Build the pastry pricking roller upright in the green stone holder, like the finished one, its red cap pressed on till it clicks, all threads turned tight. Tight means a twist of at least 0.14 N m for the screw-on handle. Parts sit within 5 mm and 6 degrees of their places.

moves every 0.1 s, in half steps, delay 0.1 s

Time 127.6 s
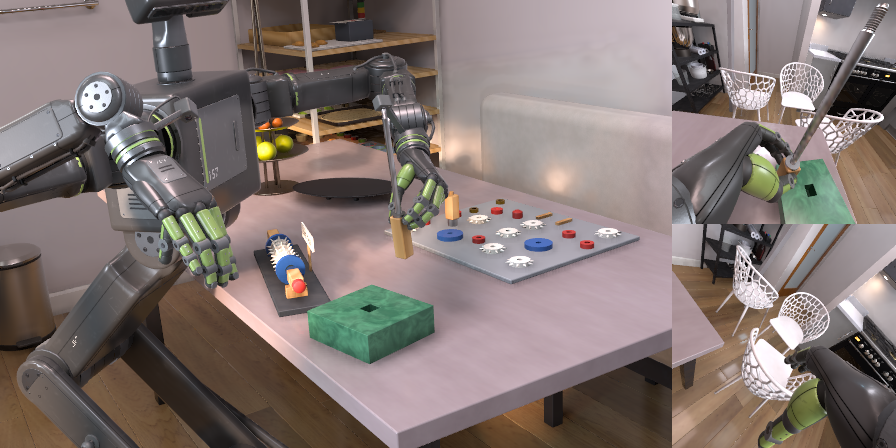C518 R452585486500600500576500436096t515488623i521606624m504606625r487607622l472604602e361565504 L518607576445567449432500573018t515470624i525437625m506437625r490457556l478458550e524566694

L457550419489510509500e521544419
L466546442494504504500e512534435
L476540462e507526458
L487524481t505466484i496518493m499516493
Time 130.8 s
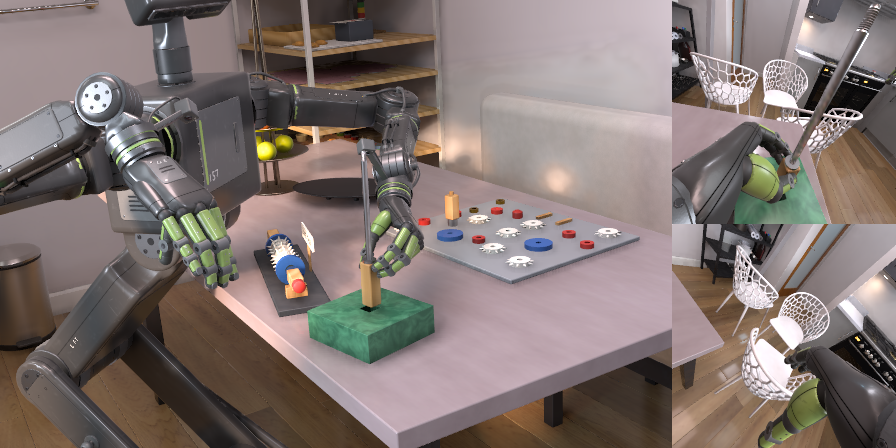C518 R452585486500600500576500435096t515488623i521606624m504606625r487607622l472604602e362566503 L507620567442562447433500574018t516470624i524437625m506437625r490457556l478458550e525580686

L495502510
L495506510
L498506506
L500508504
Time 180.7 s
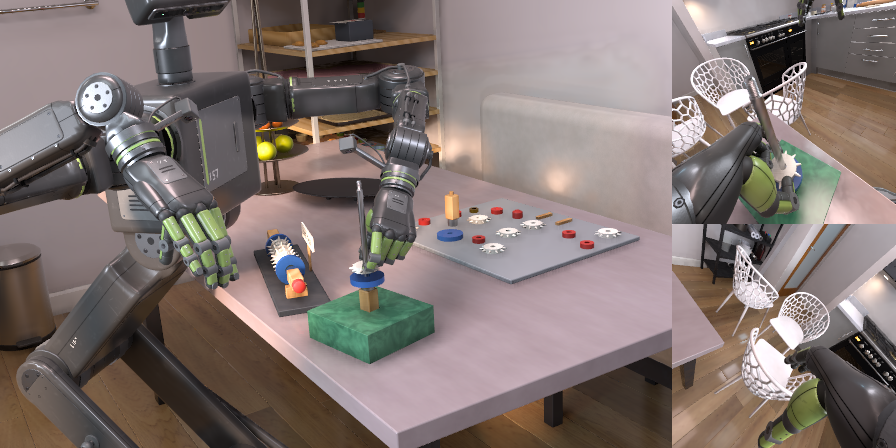C518 R452585486500600500576500435096t515488623i521606624m504606625r487607622l472604602e362566503 L503623567458591497492500600020t516478606i517430608m506455564r490458558l478458552e528567668

L502506502t500501500i500498500r500501500
Lt499504500i500497500r500501500
Lt497506501i499494500
Lt498508503i499492500m500501504r500500503l500501501
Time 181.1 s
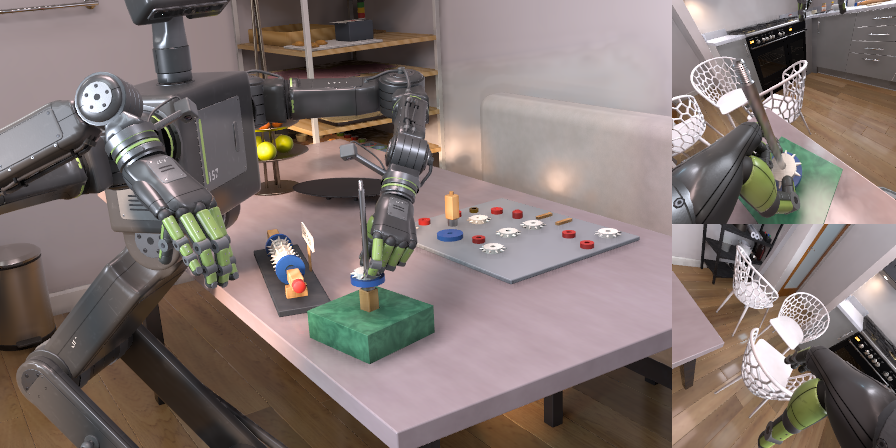C518 R452585486500600500576500436096t515488623i521606624m504606625r487607622l472604602e362566503 L503624567458591496492500600022t517479606i517429608m506455564r490459558l478458552e528568668

Lt499507502m500501507r500500504l501503503
Lt501502501i500498500m500501507r500501503l500501503
Lt501499499m500500505r500500502l501502503
L500494502m500500503r500500502l501501503
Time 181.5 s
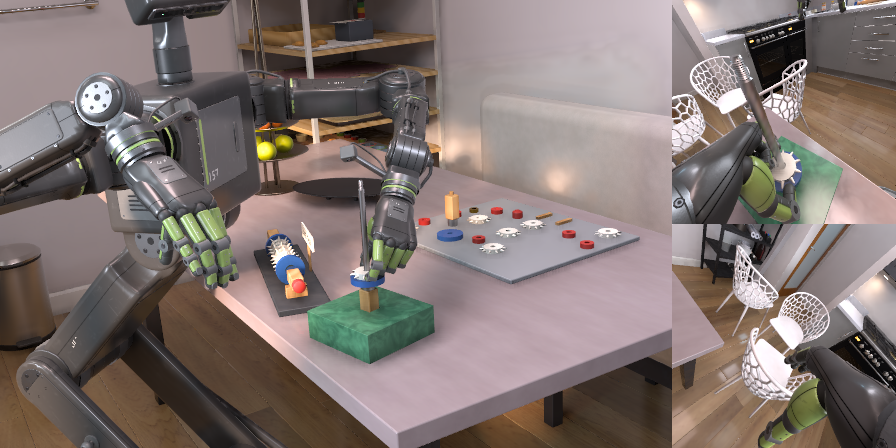C518 R452585486500600500576500435096t515488623i521606624m504606625r487607622l472604602e362566503 L503625567458591497492500600032t515486608i516421608m506457571r490459561l478460555e528568668

L504486502r500500502
L516474503m500500501r500500502l500500502
L538468506500498500500r500500502
L567472514500496500500r500500502l500500501e501494516
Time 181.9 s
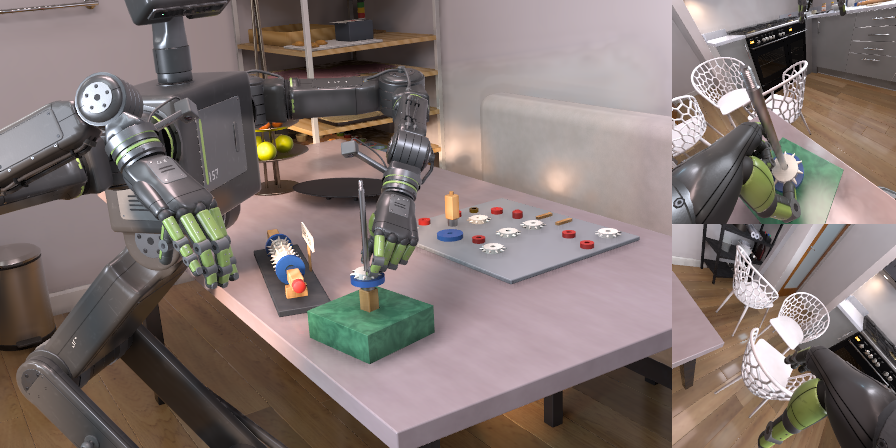C518 R452585486500600500576500435096t515488623i521606624m504606625r487607622l472604602e362566503 L505621567458591496492500600031t516485607i516422608m506457574r490459564l479462558e528567669

L592480530500488500500l500500501
L605492555500474500500
L605502575500462500500t501495499i500505500l500499501
L603508587500458500500e489494581
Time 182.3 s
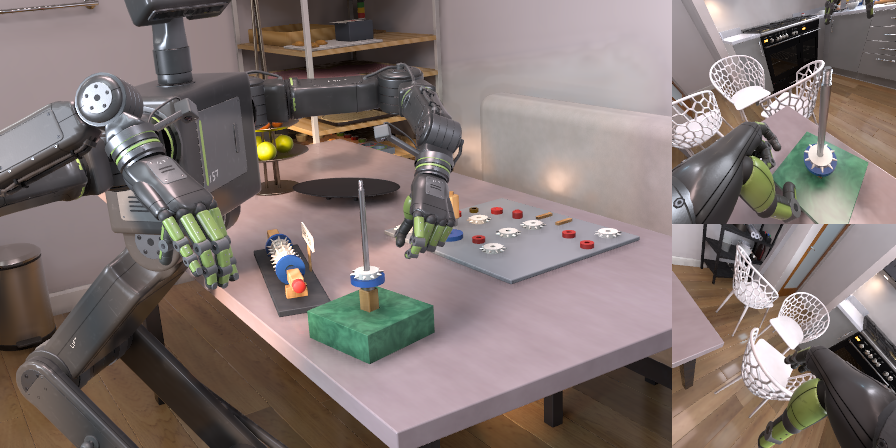C518 R452585486500600500576500435096t515488623i521606624m504606625r487607622l472604602e362566503 L522618573458591492482500598031t516485607i516422608m506457574r490459565l478462559e528567676

L598510590500458500500e481490579
L598510590500458498500i500502499e479490573
L598512590502458500500t500501500i500501500
L598510590500456500500t499500500i500502500
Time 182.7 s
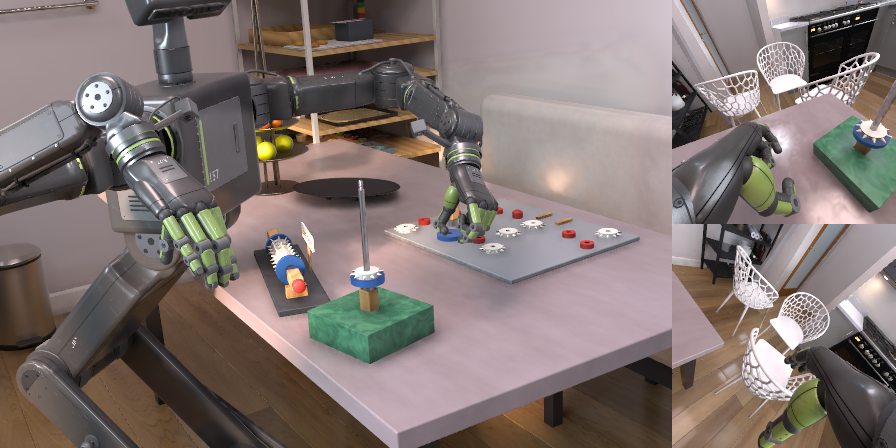C518 R452585486500600500576500436096t515488623i521606624m504606625r487607622l472604602e362566503 L544620591463591480452500588023t517480606i517427607m506457574r490459566l478461559e525565693

L596510590500456500500t500497499i501504499m500500498r500500498l501500498
L598510590500458498500t500499500i500499500m500500501r500500501l501500500
L599510588502458498500m500500501e488498527
L599512588502458500500l500500501e489496521
